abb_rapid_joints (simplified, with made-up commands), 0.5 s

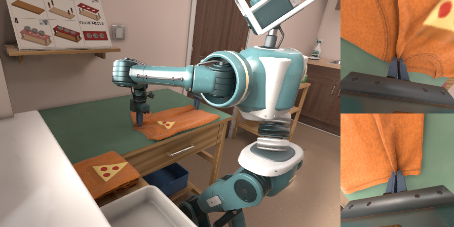R joints 90 35 -113 88 91 -67 -37, 497 -181 15, 1 1 -100, 100 0 1, 4. L joints 89 44 -112 91 89 -68 -43, 489 244 14, 0 1 -100, -100 1 0, 5. Torso joints 352. Base. Camera -373 796 516, 69 -61 -39, -64 -77 7
T_ROB_R: MoveAbsJ [90.1,34.7,-113.1,88.0,90.9,-66.5,-37.0], v10, fine, tool0;
T_ROB_R: g_MoveTo 3.8;
T_ROB_L: MoveAbsJ [89.1,44.1,-111.7,90.8,88.7,-68.0,-43.5], v10, fine, tool0;
T_ROB_L: g_MoveTo 4.6;
Set_torso [351.7];
Set_base [0.0,0.0,0.0];

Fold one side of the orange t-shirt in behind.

T_ROB_R: MoveAbsJ [90.6,34.9,-113.1,88.5,91.0,-67.3,-36.7], v10, fine, tool0;
T_ROB_R: g_MoveTo 0.0;
T_ROB_L: MoveAbsJ [89.5,44.5,-111.5,91.4,88.7,-68.6,-43.2], v10, fine, tool0;
T_ROB_L: g_MoveTo 5.8;
Set_base [0.0,0.1,0.0];
